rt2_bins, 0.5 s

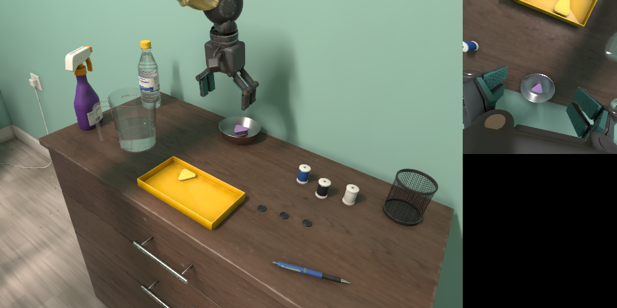R 974 -388 158, 13 -2 -99, -3 100 -2, 112. Camera 351 -827 520, 68 46 -57, 59 -81 5

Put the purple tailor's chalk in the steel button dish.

1 128 128 128 128 128 128 0
